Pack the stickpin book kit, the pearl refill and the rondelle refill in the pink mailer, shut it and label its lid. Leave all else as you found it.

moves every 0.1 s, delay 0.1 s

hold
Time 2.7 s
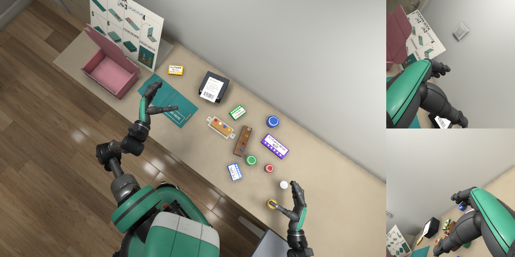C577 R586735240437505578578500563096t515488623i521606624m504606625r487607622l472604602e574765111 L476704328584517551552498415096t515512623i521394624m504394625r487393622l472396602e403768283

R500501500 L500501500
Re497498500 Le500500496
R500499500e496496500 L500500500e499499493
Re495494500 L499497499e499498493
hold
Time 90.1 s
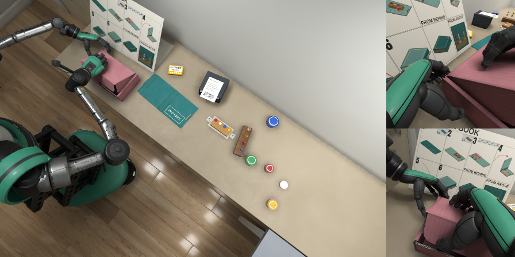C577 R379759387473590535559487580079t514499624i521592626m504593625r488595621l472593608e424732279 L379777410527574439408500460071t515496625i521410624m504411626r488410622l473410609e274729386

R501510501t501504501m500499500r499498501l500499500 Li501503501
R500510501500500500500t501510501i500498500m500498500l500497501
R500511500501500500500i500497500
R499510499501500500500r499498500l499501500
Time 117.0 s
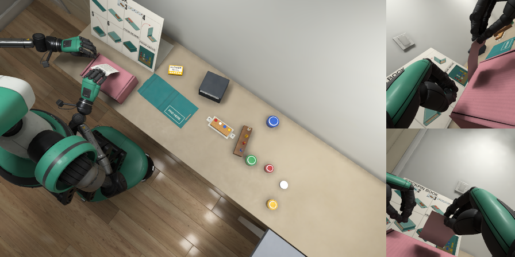C577 R391744372524547585527413540000t515543624i522553625m502552626r487548622l473550609e411772247 L378758400561579500421561499000t514462622i521451625m504451625r487449621l472447609e256705378

R505497520493500505500 L499498504t502497499i500503498m500501499
R503499511496500503500 Lt503485495i499506497m501504498
R501500504498500501500 Lt502486495
Rt500523489i498485493m503489494 Lt501496499i499500500m500499500
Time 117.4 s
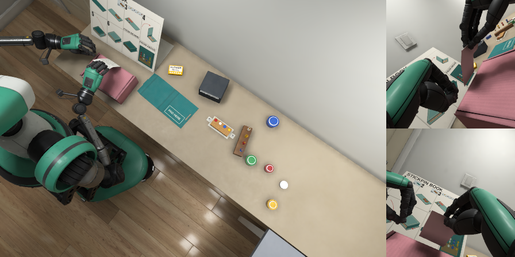C577 R393744379521555581532418548000t515543624i522553625m502552626r487548622l473550609e407774257 L378757402562579501421562499000t514463623i521455624m504453624r487449621l472447609e256705378

Lt501503501i500496501
hold
Lt501502500m500499501
R500500499
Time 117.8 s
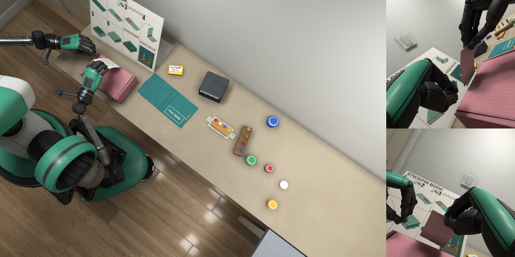C577 R393744379521555581532418548000t515543624i520553625m504552626r487548622l473550609e407774258 L378757402562579501421562499000t514465624i520454624m504451624r487449621l472447609e256705378

R500504497 Lt502490497i500502499m500502499
R499508494 Lt503480492i500507496m500505497
R497511492 Lt503480492i499507496
R495512491 Lt503491497i499502499m500501500
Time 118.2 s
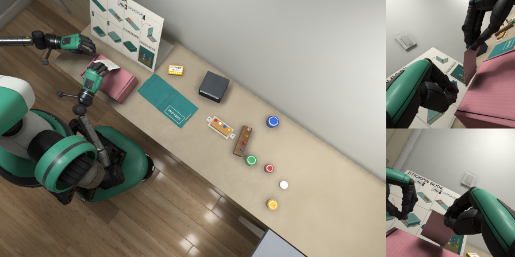C577 R393746378521555581532418548000t515543624i520553625m504552626r487548622l473550609e407774256 L378757402562579501421562499000t513462622i522456623m504453623r487449621l472447609e256705378

R493514489501500499500 Lt502501500i500498500m500499501
R492515487502500499500 L502500498t501506501i501498500m500498501
R492518486503500498500 L510502491t501505501i501498500
R492519487503500498500e506496484 L519504483499500501500
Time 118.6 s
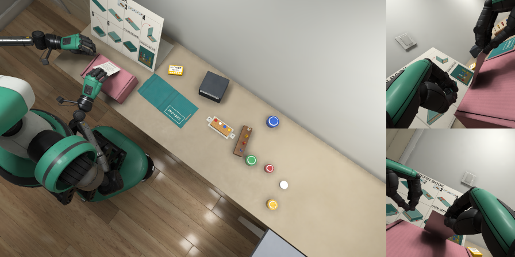C577 R390752373521554582531417546000t515543624i520553625m504552626r487548622l473550609e406773249 L378757401562579501421562499000t514464622i521452624m504452624r487449621l472447609e256705378

R492520489503499497500 L528506476498500502500t501492498i499504499m500502499
R494519491503499498500 L532507473498499502500t502481493i499510496m501505497
R495517493502500498500 L532508472497499501500t503478491i498512495m501506497
R496514495502500499500 L528510475t502485493i498510495m501503498
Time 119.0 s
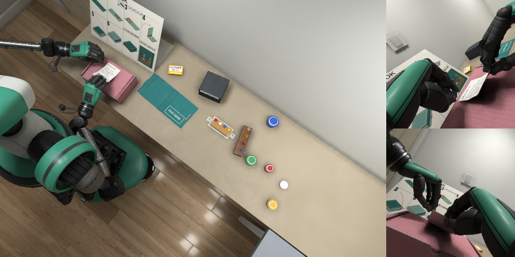C577 R387759369522549584528414543000t515543624i520553625m504552626r487548622l473550609e409772244 L389760392560580499420560497000t515459621i522453624m504453623r487449621l472447609e262708383

R497511497 L519512483499500500500t501495498i499505498m500501500
R499507498 L510516491t501504501i501501500m499499501
R500503499 L504517497500500500500t500508502i501499500m499498501
L502516497
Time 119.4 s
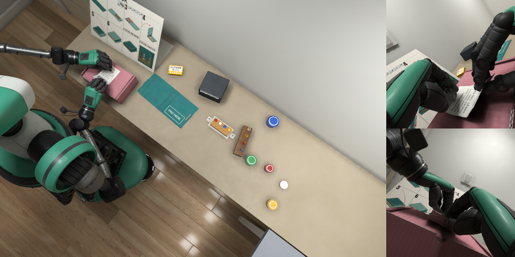C577 R386763368523548585528413542000t515543624i520553625m504552626r487548622l473550609e410771242 L396766385559581498419559496000t514461621i522451625m504452624r487449621l472447609e268718386

Rt500523489r501497498 L501510499t500504501i500499500
Lt501496499i499505498m500502499
L501505500t503488496i499511496m501505498
Lt503485494i498513494m501507497
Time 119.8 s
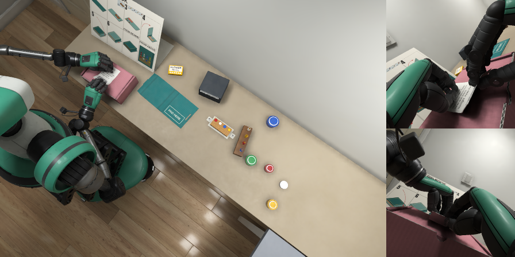C577 R386763368523548585527413542000t514543624i520553625m504552626r488547621l473550609e410771242 L396768385560580498420560496000t514458620i522451625m504451625r487449621l472447609e268721385

Lt502490496i497513494m501509497r500504500l500504500
Rt500512495i500492497m500494497r500499500 Lt502496499i497509496m500507498
Rt500501500i500500501m500499500r500500501 L500506500t502501501i497506498m500505499
Rt500499500i500501500m500501500r500501500l500501500 L500507500t501505503i497503500m501503500
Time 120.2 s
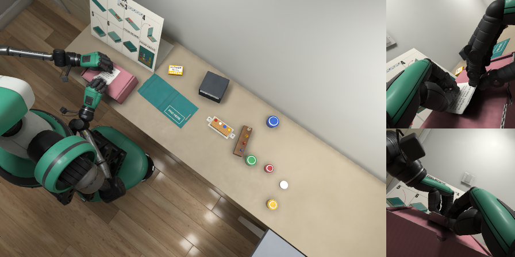C577 R386763368523548585527413542000t514542624i520553625m504552626r487547621l473550609e410771242 L397768385560580498420560496000t514458620i523454624m503453625r487452621l472450609e268722385

Rt500499500i500502500m500502500r500502500l500502500
Rt500498499i500502499m500502499r500503499l500503500 Li499505498
Rt500498500i500503500m500503500r500503500l500504500
R501500501t500490500i500508500m500509500r500514501l499511500
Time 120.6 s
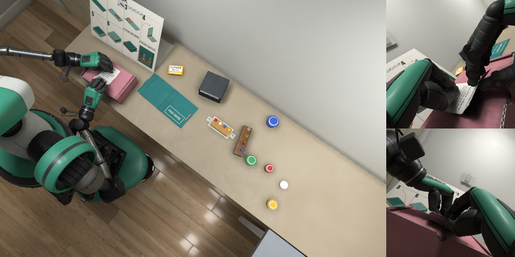C577 R386763368523548585528413542000t515540624i520555625m504554625r488550621l473552609e410771242 L397768385560580498420560497000t514458621i522452625m504453626r487453621l472451609e268722385

Rt500489500m500508500r500512500l500511500
Rt500489500i501504500r500508500l500508500
Rt500493500i501501500r500503500l500505500
R499500498
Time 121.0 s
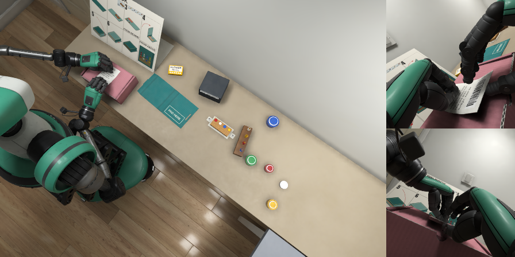C577 R386763368523548585528413542018t515529624i521562625m504562625r487561621l473563609e410771242 L397768385560580498420560497000t514458621i522452625m504453626r487453621l472451609e268722385

R496499493
R492498487t500501500
R489496482
R489496480t502502500
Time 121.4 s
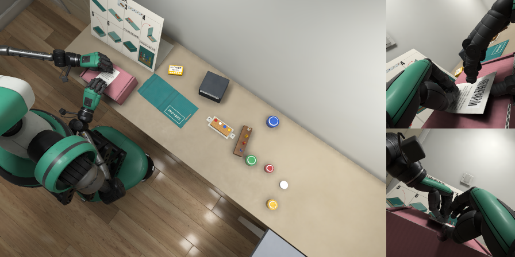C577 R385763365523548585528413541020t513527624i521562625m504563625r487562622l472565609e410771241 L397768384560580498420560497000t515458621i522452625m505453626r487453621l472451609e268722385

R490495480t503502500
R494496485t501503500
R498497494
hold
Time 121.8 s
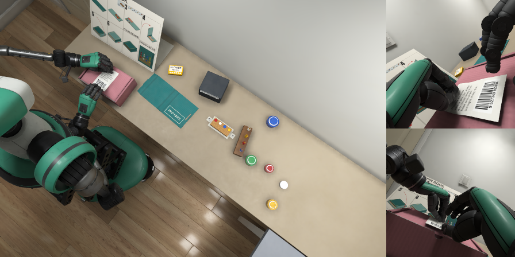C577 R381761358523548585528413542017t515530624i521562625m504563625r487562622l472565609e410769236 L397768384560580498420560497000t515458621i522452625m505453626r487453621l472451609e268722385

hold
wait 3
R501501502
hold
hold
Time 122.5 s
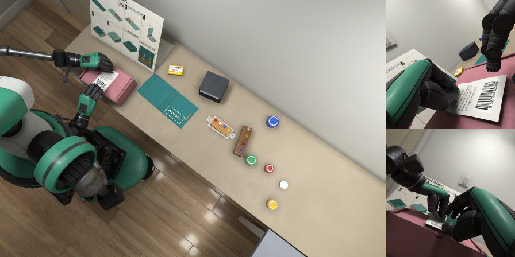C577 R382761358523548585528413542016t515531624i521562625m504563625r487562622l472565609e410769235 L397768384560580498420560497000t515458621i522452625m505453626r487453621l472451609e268722385

R500500501
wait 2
Re504500503
Re514501510
Re524501517
Re528500521
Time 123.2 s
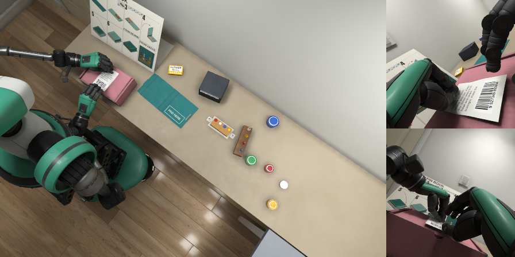C577 R381761358523548585528413542016t515531624i521562625m504563625r487562622l472565609e412769237 L397768384560580498420560497000t515458621i522452625m505453626r487453621l472451609e268722385

Re528498523
Re526497524
R498501499500500500500e522496520 L499507503
R492504491502499499500e512497508 L499502503
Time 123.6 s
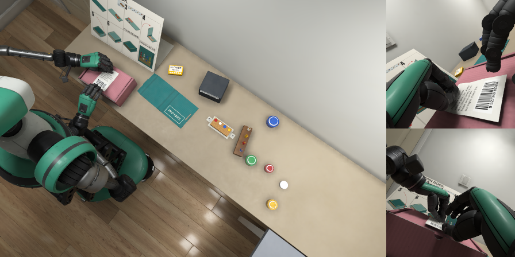C577 R381761358523548585528413542016t515531624i521562625m504563625r487562622l472565609e423769245 L397768384560580498420560496000t515458621i522452625m505453626r487453621l472451609e268722385

R486508484504499498500e502498497 L499496503
R483515483504499497500e497500494 L499492502i499504498m500501498r500498500l500499500
R485520488503499497500 L499490500t502501500i499502499m500499498r500496500l500496500
R490525497 L499493496500499500500t502498499
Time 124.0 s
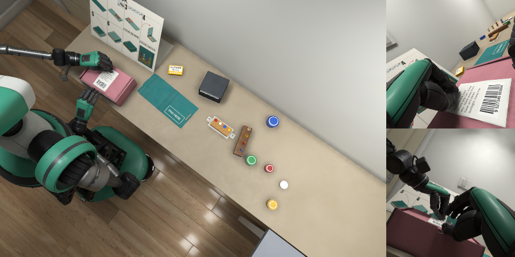C577 R377764353523544587525411538016t515531624i521562625m504563625r487562622l472565609e425768247 L397766385559580498420559496000t514461623i521454624m505454625r487452621l472451609e268720385

R494528504 L498496491500498500500t502496499i499501499
R496526507 L492499484501498499500t502495499i500502499
R497521506e499503511 L487501480t503494498m500501499
R498511503e502501509 L485505479503500498500i500503498
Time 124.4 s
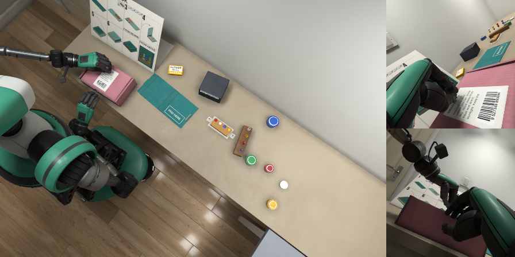C577 R374775353523542588524410537016t515531624i521562625m504563625r487562622l472565609e423769248 L395764381560580499420560495000t513461622i520454624m505452624r487449621l472447609e266721383

L488508481503500498500t502504501i500498500m500499500
L492511489i500497501m500499501
L497511495499500500500t502504501
L501507500493501504500
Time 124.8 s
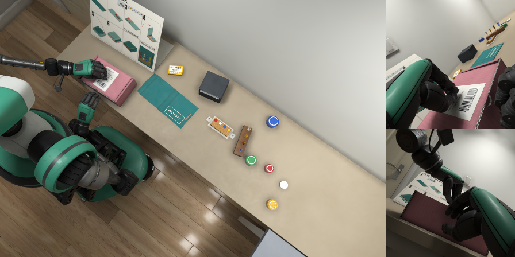C577 R373777354523542588524410537016t515531624i521562625m504563625r487562622l472565609e423769250 L390767374561579502421561497000t513463622i521454624m504451624r487449621l472447609e260726377

L502504501489500508500t503495499i500502499m500502499e509484515
L502498502t504489496i499507496m500505497e506485512
L501493500497500502500t503488495i499508496e501493504
L499491498501500499500t503492497i500504498m500503499
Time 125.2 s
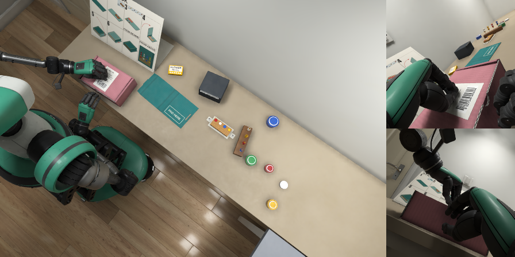C577 R373777354523543587524410537016t515531624i521562625m504563625r487562622l472565609e423769250 L390768374556583494417556491000t513460621i521454624m504451624r487449621l472447609e262721380

L496493496503500498500t502501500i501499500m500501500
L493496490504500497500t502507502i501495502m500499501
L490499485505500497500m500499500
L488503481505500496500
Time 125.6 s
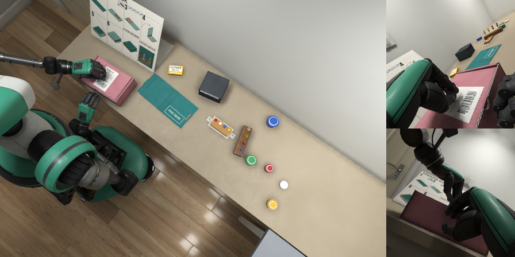C577 R373777354523543587524410537016t515531624i521562625m504563625r487562622l472565609e424769250 L389765373558581497419558493000t513463622i521454624m504452625r487449621l472447609e260722378

L489507483505500496500t501494498i500502498m500501499
L492511489503500498500t503479492i499511494m500505497
L497512495500500500500t503474489i498513493m501507496
L501508499494500504500t503482493i498509496m501504498
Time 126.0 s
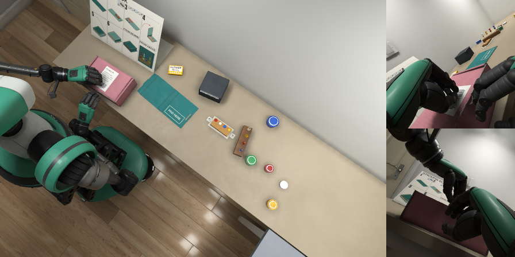C577 R373777354523543587524410537016t515531624i521562625m504563625r487562622l472565609e424769250 L385767366562579502421562497000t514461621i523453624m504452624r487449621l472447609e255726371

L502503501490500507500t502494497i498505498m500502499
L500501502492500506500t501504501i501505498m499504500r500504500l500503500
Lt500506502i498503499m499503501l500504500
hold
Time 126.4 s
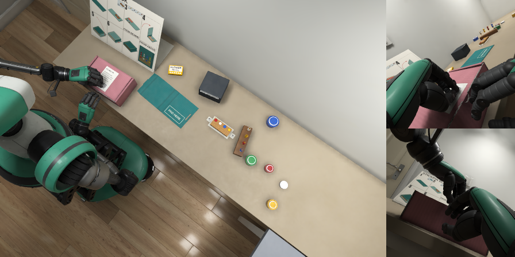C577 R373777354523543587524410537016t515531624i521562625m504563625r487562622l472565609e424769250 L386768366557582495418556491000t514459620i523452624m504452624r487449621l472448609e257723375

hold
Lt501502501i499504499
hold
Lt502501501i498504498
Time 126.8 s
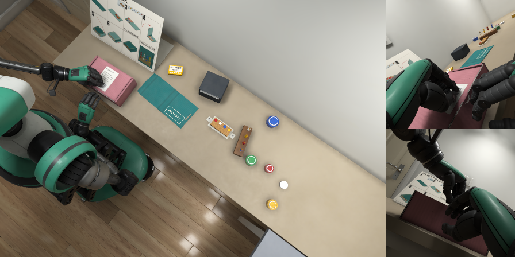C577 R373777354523543587524410537016t515531624i521562625m504563625r487562622l472565609e424769250 L385768366557582494418556491000t514460621i522453625m503453626r487453621l472451609e257722375

R500500500 Lm501503499
hold
hold
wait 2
Le499507496
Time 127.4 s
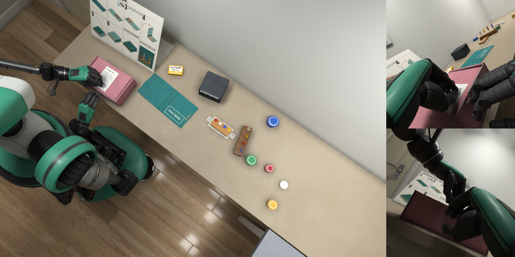C577 R373777354523543587524410537016t515531624i521562625m504563625r487562622l472565609e424769250 L385768366557582494418556491000t514460622i521452625m504453626r487453621l472451609e257722375

Le498511493
Le498513491
Le498513491
L500505501e498514490
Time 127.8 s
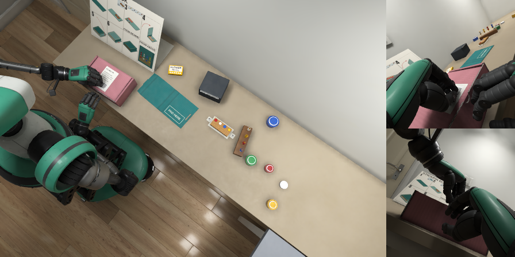C577 R373777354523543587524410537016t515531624i521562625m504563625r487562622l472565609e424770250 L385768366557582494418556491000t514460622i521452625m504453626r487453621l472451609e256725373

L500503501t501503501i500503499m500501499r500499501l500499501e498513490
L500499501t501514503i501489503m500492501r498485504l496488503
L499492503t501531504i502467504m499467503r498466503l497466502
L496481508t501538503i502458501m500452501r499459500l501461498
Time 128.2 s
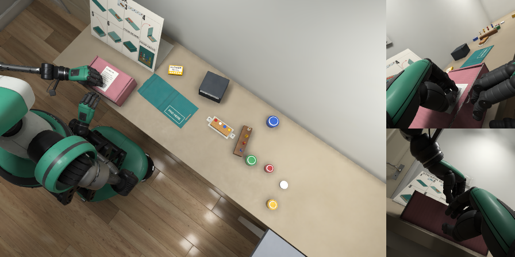C577 R373777354523543587524410537016t515531624i521562625m504563625r487562622l472565609e424769250 L385768366556582494417556491000t514461622i521450625m504452625r487449623l471448610e256728370

R501499501 L491476515t499537500i499471498m501464498r501473498l503473496
R503499505 L482479524t499530497i498482497r503488498l502489497
R506499510 L474482532t499510498m500495498r502493498l501490496
R506499513 L469484538t500499500l501492497
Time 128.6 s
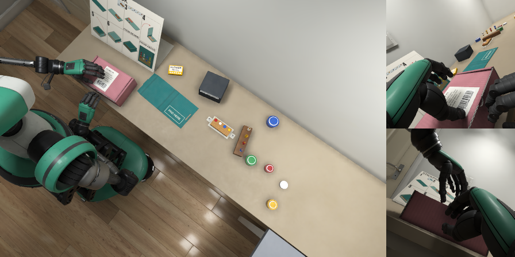C577 R374777355523543587524410537016t515531624i521562625m504563625r487562622l472565609e424769251 L382760372556583494417556491079t515502624i521410626m504407626r487411623l471413610e253715373

R505499514 L467482540m500499500l501494498
R505500514r500501500 L466482539t500496501
R505500515 L466482540
R505500514 L472486533
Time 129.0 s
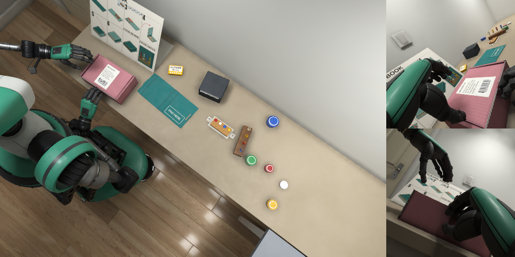C577 R376777360523543587524410537016t515531624i521562625m504563625r487562622l472565609e424770253 L369753387556582494418556491081t515502624i521406626m504405625r488406622l472405607e253684372

R504500514 L480490524
R503500509r500502500 L489495513
hold
hold
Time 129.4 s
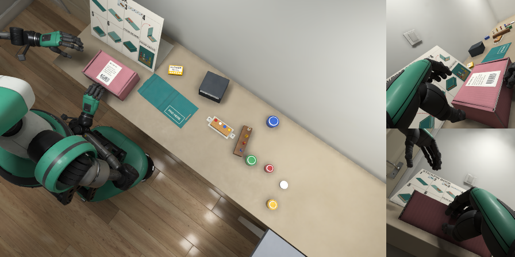C577 R378777365523543587524410537016t515531624i521562625m504563625r488562621l472565609e424770256 L360748398556582494417556491080t515501625i521405626m504405625r488406622l472404607e257671369

R500499500
Rr500501501
R499498496t500495500i500505500m500505500r500506501l500505500 L500500500
R496494485t500490500i500511500m500510500r500509500l500510500
R499489474t500485500i500515500m500515500r500516500l500513500
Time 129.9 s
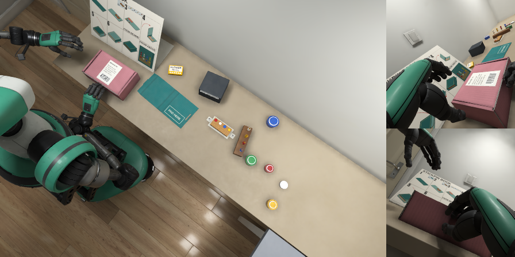C577 R378777365523543587524410537018t515530624i521563625m504564625r488565622l472566609e424770256 L360748398556582494417556491080t515501625i521405626m504405625r488406622l472404607e257671369

R511484466t500483500i500517500m500516500r500515500l501514500
R523481463t500482500i500518500m500517500r500517500l501514500
R529481462t500483500i500517500m500517500r500516500l500517497e533475469
R527483465e531473473
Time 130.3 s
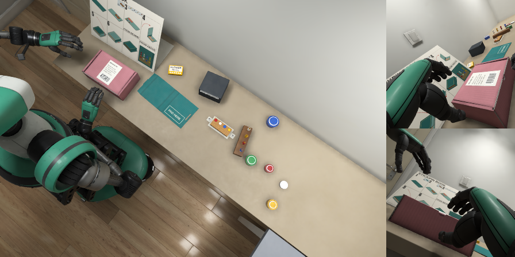C577 R381771353523543587524410538057t515511625i521583625m504583626r488583622l473584610e430766246 L360748398556582494417556491080t515501625i521405626m504405625r488406622l472404607e257671369

R521486473
R514490483
R506495492
R502499498
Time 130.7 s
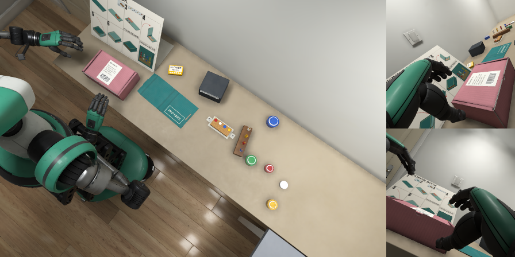C577 R390765341523543587524411538079t515500625i521594625m504594625r487594622l473596607e440756237 L360748398556582494417556491080t515501625i521405626m504405625r488406622l472404607e257671369

hold
hold
hold
hold
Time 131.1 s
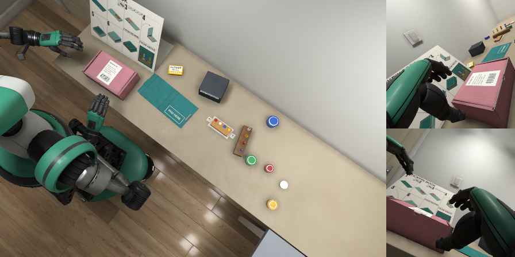C577 R391765341523543587524410538080t515499624i521594625m504595625r487594622l473596606e440756237 L360748398556582494417556491080t515501625i521405626m504405625r488406622l472404607e257671369

hold
hold
hold
hold
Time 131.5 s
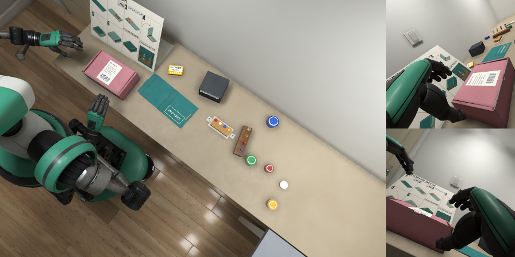C577 R391765341523543587524410537080t515499624i521594625m504595625r487594622l473596606e440756237 L360748398556582494417556491080t515501625i521405626m504405625r488406622l472404607e257671369

hold
hold
hold
hold
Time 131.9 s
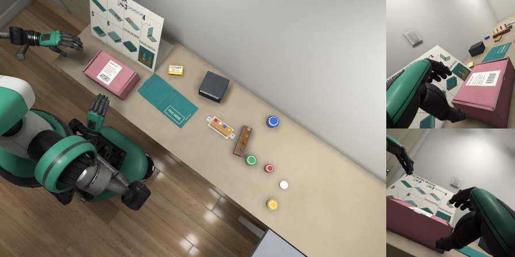C577 R391765341523543587524410538080t515499624i521594625m504595625r487594622l473596606e440756237 L360748398556582494417556491080t515501625i521405626m504405625r488406622l472404607e257671369

done
